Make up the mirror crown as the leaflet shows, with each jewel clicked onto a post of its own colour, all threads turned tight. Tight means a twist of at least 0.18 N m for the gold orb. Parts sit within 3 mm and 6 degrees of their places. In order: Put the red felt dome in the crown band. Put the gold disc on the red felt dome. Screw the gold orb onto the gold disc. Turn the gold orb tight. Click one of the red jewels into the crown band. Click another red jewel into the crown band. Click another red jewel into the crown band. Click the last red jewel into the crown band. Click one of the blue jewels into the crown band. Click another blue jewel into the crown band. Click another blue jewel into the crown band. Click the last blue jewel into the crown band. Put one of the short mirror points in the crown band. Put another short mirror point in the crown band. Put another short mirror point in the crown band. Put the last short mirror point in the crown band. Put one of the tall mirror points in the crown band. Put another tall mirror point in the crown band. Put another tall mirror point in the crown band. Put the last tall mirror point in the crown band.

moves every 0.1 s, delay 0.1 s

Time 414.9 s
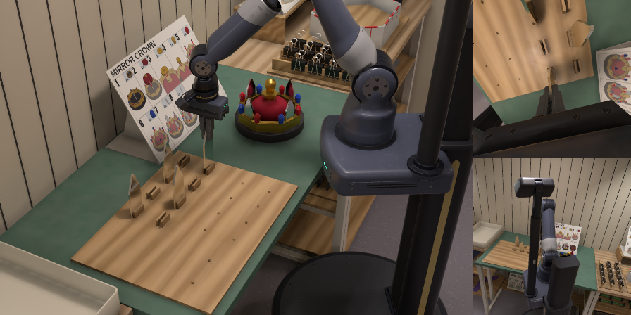C536 R478748621500600501410500544004e532625618

R513472535500495500500
R516478545500493500500
R518483549500491500500
R519485551500490500500
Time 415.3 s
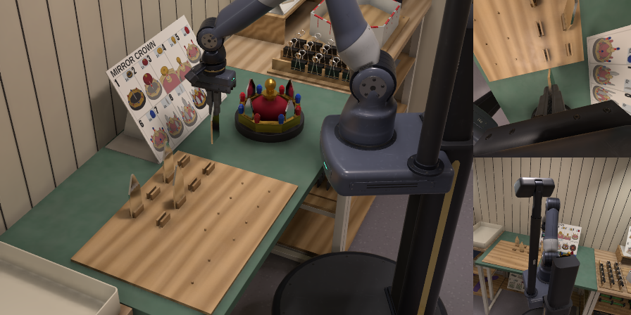C536 R484737636500600501407499537004e543620623

R519486551500490500500
R519487551500490500500
R518487551501490500500
R518487552501490500500
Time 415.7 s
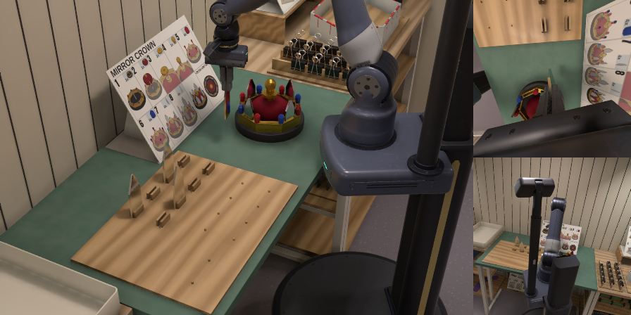C536 R492731659499600500402499522004e550617631

R518488551501490500500
R517494547500492499500
R514501540500494499500
R509509527
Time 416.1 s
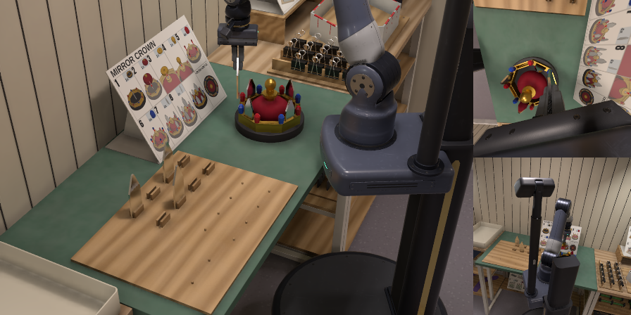C536 R500727680500600500400500509004e554617638

R505514513501499500500
R502515505
R501511501
R500506499
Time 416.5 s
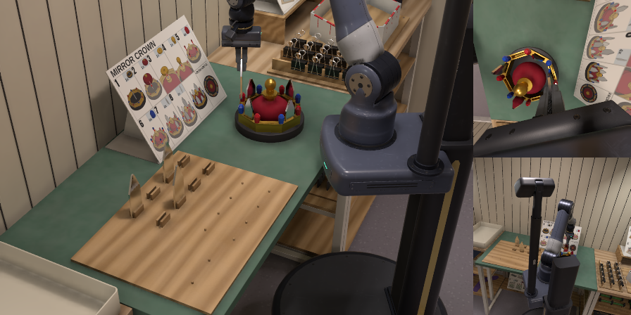C536 R502733686500600500400500507004e552619644

hold
hold
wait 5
R501503501
R501507501
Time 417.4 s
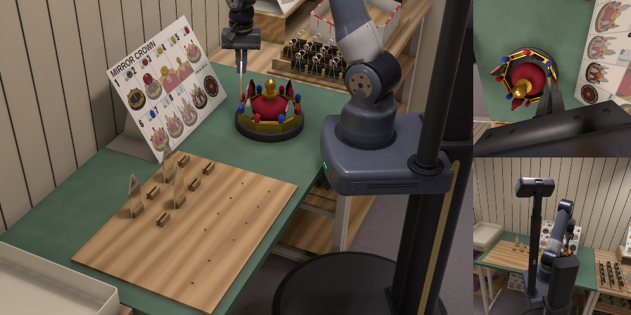C536 R502734686500600501400500507004e551620644

R500509501
R500509500
R500510500
R501510500
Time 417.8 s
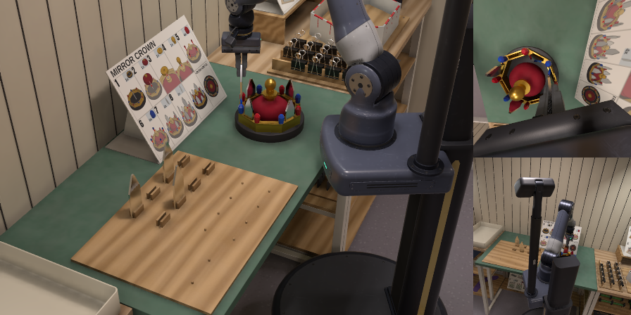C536 R502737686500600500400500507004e549621646

R501511500
R501511500
R501511499
R501511499
